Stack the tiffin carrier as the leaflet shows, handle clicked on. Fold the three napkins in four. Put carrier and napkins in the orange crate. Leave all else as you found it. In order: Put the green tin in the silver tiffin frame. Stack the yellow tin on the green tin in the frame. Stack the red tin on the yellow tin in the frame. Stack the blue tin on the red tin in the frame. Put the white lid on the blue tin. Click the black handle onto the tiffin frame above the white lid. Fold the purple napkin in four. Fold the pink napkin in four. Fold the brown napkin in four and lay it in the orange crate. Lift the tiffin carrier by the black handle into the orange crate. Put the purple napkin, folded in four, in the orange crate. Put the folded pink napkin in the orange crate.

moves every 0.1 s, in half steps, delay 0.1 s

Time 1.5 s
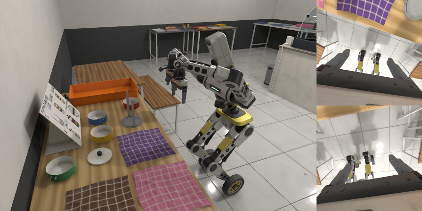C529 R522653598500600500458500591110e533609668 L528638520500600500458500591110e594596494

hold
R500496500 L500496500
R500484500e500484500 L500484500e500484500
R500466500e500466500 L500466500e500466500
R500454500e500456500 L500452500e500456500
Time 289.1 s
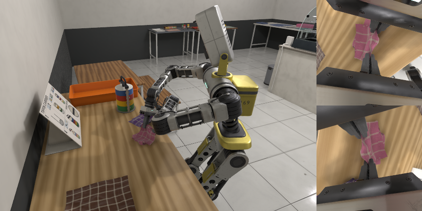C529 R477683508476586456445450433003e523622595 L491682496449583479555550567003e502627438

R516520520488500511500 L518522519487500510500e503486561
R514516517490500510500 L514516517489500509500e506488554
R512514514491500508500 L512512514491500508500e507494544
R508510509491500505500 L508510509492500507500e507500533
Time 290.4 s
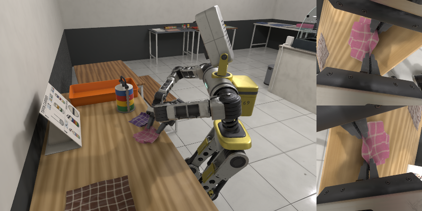C529 R482689514467576444451436441010e535627604 L496688502440574469549564559007e504624456

R494488490502500499500 L491488496501500497500e494476497
R504482502509500495500 L500484504508500493500e491466492
R515476519515500489500 L511480515515500487500e492472491
R527472531519500482500 L520476523520500484500
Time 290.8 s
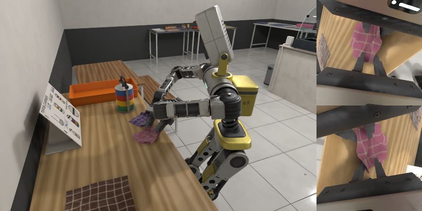C529 R481686512468578446450438440028e533626603 L495686502442576470550562560026e503620455

R529472534521500481500 L521474525522500483500
R519480521515500487500 L513482515515500487500
R507492508
hold
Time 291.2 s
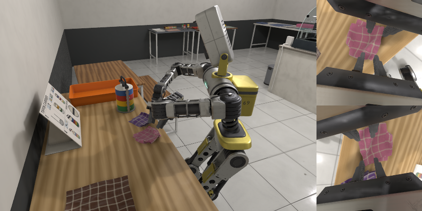C529 R486681518478587457444452433028e532620605 L499681506451585481556547568026e501618450

hold
R503498505503496501500 L504500495501502497500
R507498512506490499503 L510498490500504493503
R511496519512486497500 L515494482502506487500
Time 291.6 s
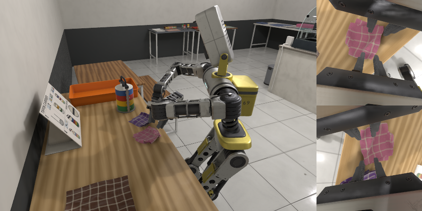C529 R487680519479588458445454431028e532620605 L499681505452586483558546567026e501618450

R514494524517484497500 L516494477504508484500
R516492528517482497500 L517494474505510481503
R517494529516480495504 L519492473503510482505
R517494529517480497500 L520492475503510482500
